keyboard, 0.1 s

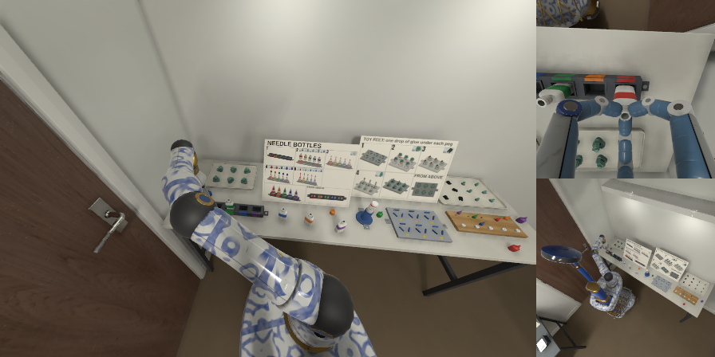R -298 635 489, -1 100 -3, -83 0 56, 9, tips 0 -14 131, 11 6 132, -11 6 132. Base. Camera 1510, 0 73 69, 100 0 0

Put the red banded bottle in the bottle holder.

> a1 f7 x9
